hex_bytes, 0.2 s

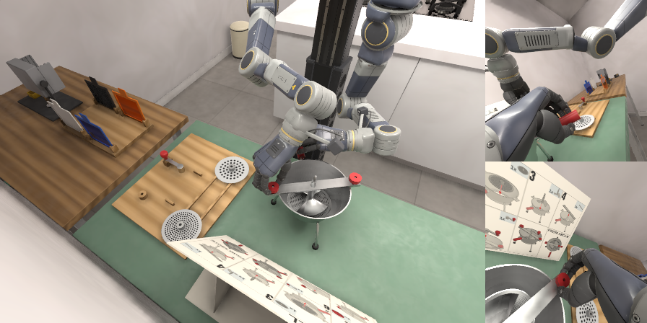R 48 540 376, 0 100 0, -85 0 -52, 19, tips 14 29 124, 23 64 125, 5 61 125, -10 41 57, -22 41 51. L 144 567 553, -70 66 25, 70 70 11, 17, tips 15 -31 124, 21 -63 125, 4 -63 125, -13 -62 122, -28 -61 109. Base. Camera 710, -4 76 65, 100 5 0

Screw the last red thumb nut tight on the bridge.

8088007FF8028007ABF157A364B8C181A8D784F8008BA8638008008007FC7F380F800800800800800800F99800800800800800800800800800800800800800800800800800800
